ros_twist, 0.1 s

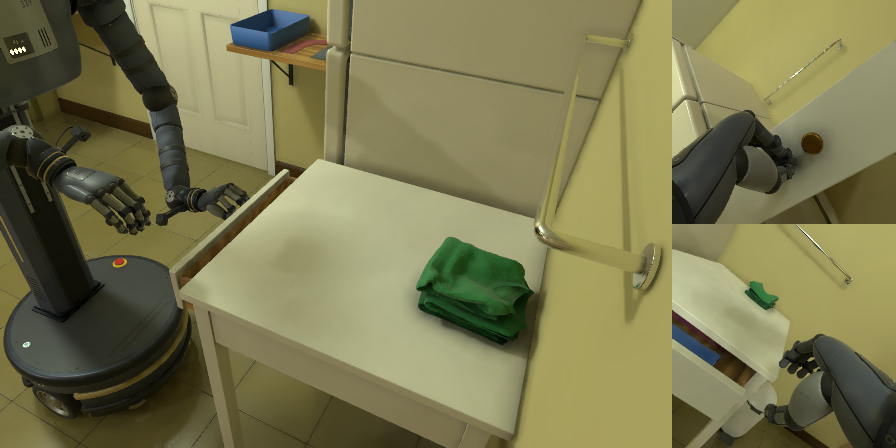R 469 -184 884, 44 1 -90, 90 3 44, 51, tips 15 14 125, 21 80 125, 4 80 125, -13 80 122, -28 83 110. L 527 96 721, 93 -8 -37, -37 3 -93, 0, tips 13 -37 124, 21 -44 124, 4 -47 124, -12 -51 122, -27 -53 110. Base. Camera 1050 -684 1422, -27 74 -61, 93 36 4

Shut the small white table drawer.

right_twist: {linear: {x: 0.000, y: 0.000, z: 0.000}, angular: {x: 0.00, y: 0.00, z: 0.00}}
right_gripper: {position: 0.051}
right_thumb: {thumb_x: 0.000, thumb_y: 0.000, thumb_z: 0.000}
right_index: {index_x: 0.000, index_y: 0.000, index_z: 0.000}
right_middle: {middle_x: 0.000, middle_y: 0.000, middle_z: 0.000}
right_ring: {ring_x: 0.000, ring_y: 0.000, ring_z: 0.000}
right_little: {little_x: 0.000, little_y: 0.000, little_z: 0.000}
left_twist: {linear: {x: 0.088, y: -0.009, z: 0.000}, angular: {x: 0.00, y: 0.00, z: 0.00}}
left_gripper: {position: 0.000}
left_thumb: {thumb_x: -0.010, thumb_y: 0.006, thumb_z: -0.007}
left_index: {index_x: 0.000, index_y: 0.000, index_z: 0.000}
left_middle: {middle_x: 0.000, middle_y: 0.000, middle_z: 0.000}
left_ring: {ring_x: 0.000, ring_y: 0.000, ring_z: 0.000}
left_little: {little_x: 0.000, little_y: 0.000, little_z: 0.000}
cmd_vel: {linear: {x: 0.000, y: 0.000}, angular: {z: 0.00}}
